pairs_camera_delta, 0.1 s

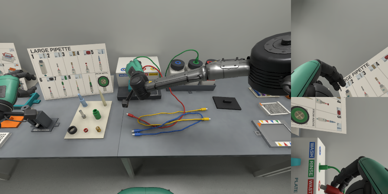R -29 -124 601, 37 -19 91, -73 -67 16, 8, tips 14 32 125, 25 55 127, 6 55 125, -10 43 56, -22 41 51. L -452 -54 477, -17 -20 97, 11 97 22, 23, tips 15 -28 124, 24 -65 125, 7 -66 125, -10 -41 66, -22 -40 59. Base. Head 0 43. Camera 566, 0 -68 -73

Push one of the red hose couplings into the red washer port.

R: position x=+6 y=-28 z=-2 rotation rx=+5.0 ry=+0.9 rz=-11.1 grip=-8 thumb thumb_x=+3 thumb_y=+27 thumb_z=-11 index index_x=-5 index_y=-14 index_z=-6 middle middle_x=-1 middle_y=-11 middle_z=-6 ring ring_x=+0 ring_y=+0 ring_z=+0 little little_x=+1 little_y=+0 little_z=+0 | L: position x=+0 y=+0 z=+0 grip=+1 thumb thumb_x=+0 thumb_y=+0 thumb_z=+0 index index_x=+0 index_y=+0 index_z=+0 middle middle_x=+0 middle_y=+0 middle_z=+0 ring ring_x=+0 ring_y=+0 ring_z=+0 little little_x=+0 little_y=+0 little_z=-1 | base forward=+0 left=+0 turn_left=+0.0
